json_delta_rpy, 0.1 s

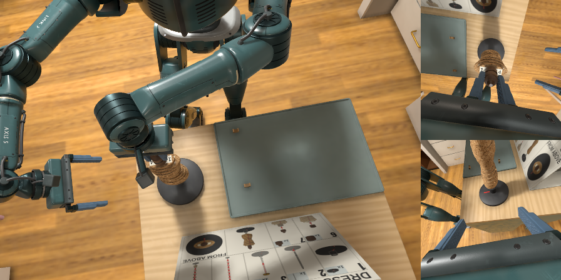R 564 -209 185, -21 67 -71, 96 30 0, 110. L 523 -30 300, 0 0 -100, 10 -100 0, 25. Base. Camera 694 152 900, -33 -10 -94, -4 100 -9

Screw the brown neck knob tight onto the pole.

{"left": {"rotation": {"roll": 0.0, "pitch": 0.0, "yaw": -11.9}, "grip": 0.14}}
